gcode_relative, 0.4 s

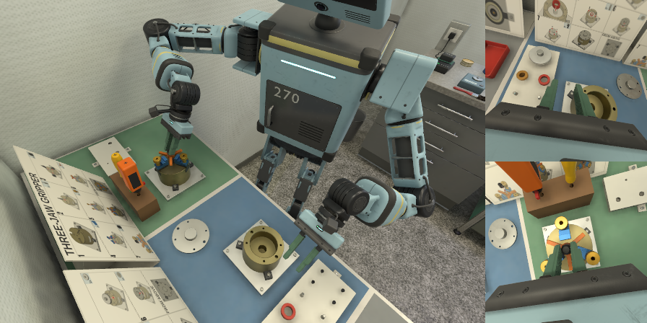R 404 -321 147, 42 -11 -90, -26 -97 -1, 18. L 522 206 150, 74 -21 -64, -27 -96 0, 32. Base. Camera 814 197 771, -60 -33 -73, -53 84 5

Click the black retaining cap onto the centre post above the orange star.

T1 G91 G1 X0.0 Y0.0 Z0.0 A0.0 B0.1 C0.0 S0.0
